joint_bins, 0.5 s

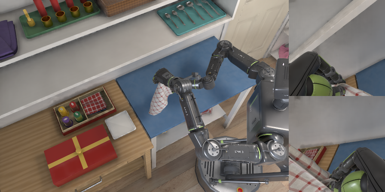R joints 80 47 -86 126 16 -79 156, 548 -112 1010, 65 59 -49, 67 -74 -1, 0, tips 15 39 124, 22 51 126, 4 53 126, -13 52 122, -29 54 110. L joints 106 19 -77 76 81 -55 22, 603 -51 1190, 28 -25 -93, -69 62 -38, 0, tips 15 -36 126, 23 -49 125, 4 -48 126, -12 -47 122, -28 -49 109. Torso joints 374. Base. Camera 488 698 2206, 15 -52 -84, -97 -22 -4

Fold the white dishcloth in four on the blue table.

128 128 128 128 128 128 128 95 128 119 128 128 137 127 128 137 128 128 138 127 129 138 127 128 128 128 128 128 128 128 0 128 128 128 128 128 128 128 128 128 128 128 128 128 128 128 128 128 128 128
